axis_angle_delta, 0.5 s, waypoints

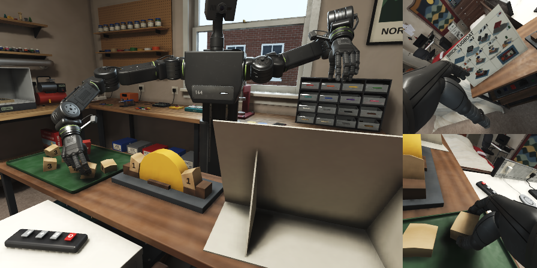R 582 -313 41, -16 26 -95, 85 53 0, 40, tips 13 12 104, 20 65 106, 5 65 105, -9 34 52, -18 33 47. L 376 427 342, 0 0 -100, -100 0 0, 81, tips 13 10 103, 18 -89 104, 3 -89 105, -11 -90 102, -24 -88 86. Base. Camera 1154 218 353, -93 -24 -27, -25 97 2

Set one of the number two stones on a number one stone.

right position: -1.5 5.4 5.7; rotation: -0.45 -0.16 -0.88 16.7; gripper: 2.5; thumb: 0.1 0.7 -0.1; index: 0.0 -0.5 -0.1; middle: 0.0 -0.5 -0.1; ring: 0.0 0.0 -0.2; little: 0.0 0.0 -0.2
left position: 0.0 0.0 0.0; rotation: 0.08 -0.98 -0.18 0.1
base: 0.0 0.0 0.0
